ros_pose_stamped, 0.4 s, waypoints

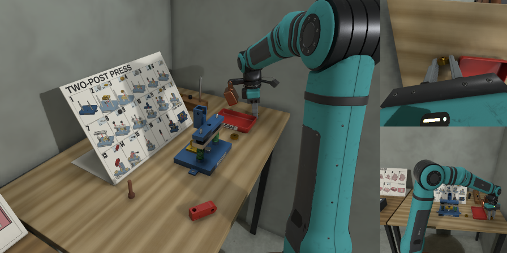R 215 -630 18, -21 0 -98, -2 100 0, 27. Camera 245 383 530, 20 -84 -51, -97 -24 1
pose: {position: {x: 0.2152, y: -0.6295, z: 0.0180}, orientation: {x: 0.009, y: -0.994, z: -0.001, w: 0.105}}
gripper: {position: 0.0268}

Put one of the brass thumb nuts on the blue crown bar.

pose: {position: {x: 0.2168, y: -0.6259, z: 0.0846}, orientation: {x: 0.009, y: -0.996, z: -0.001, w: 0.087}}
gripper: {position: 0.0004}
